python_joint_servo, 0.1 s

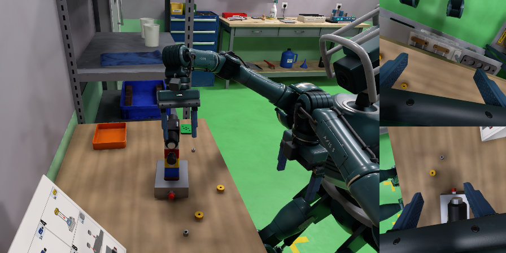R joints 118 25 -97 65 -54 89 -41, 544 -91 256, 4 38 -92, 99 -10 0, 68. L joints 104 32 -68 124 117 -106 98, 290 94 188, 0 0 -100, 0 100 0, 110. Torso joints 252. Base. Camera 734 556 646, -28 -83 -48, -95 30 3
right.servo_j([2.057, 0.442, -1.685, 1.130, -0.943, 1.549, -0.720])
right.gripper.move(0.068)
left.servo_j([1.822, 0.565, -1.193, 2.162, 2.051, -1.856, 1.709])
left.gripper.move(0.110)
torso.move(0.252)
base.move(0.000, 0.000, 0.000)

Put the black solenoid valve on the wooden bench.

right.servo_j([2.088, 0.593, -1.687, 1.198, -0.906, 1.535, -0.724])
left.servo_j([1.824, 0.563, -1.193, 2.160, 2.052, -1.857, 1.709])
